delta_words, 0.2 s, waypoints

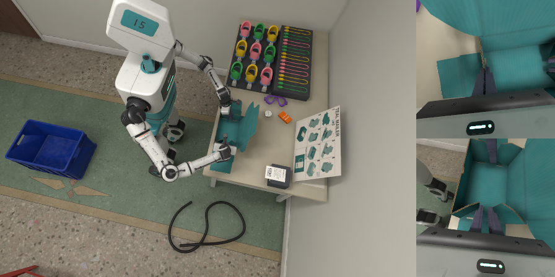R 141 1356 584, 12 82 56, 98 0 -20, 15. L 184 1352 772, 29 96 -6, -20 0 -98, 3. Base. Camera 2159, 2 91 42, 100 -2 0

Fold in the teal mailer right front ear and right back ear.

R left 2 up 11 away 2 tipnear 1 cw 1 open 1 L down 1 open 1 B500500500
